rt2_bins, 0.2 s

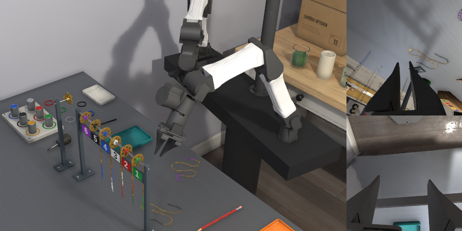R 270 8 953, 4 1 -100, 0 100 1, 75. L 583 285 972, 56 18 -81, -76 50 -41, 15. Camera 1196 1385 1982, -42 -71 -57, -87 50 3

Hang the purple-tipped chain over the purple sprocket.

0 128 128 128 128 128 128 0 103 114 112 117 158 162 202
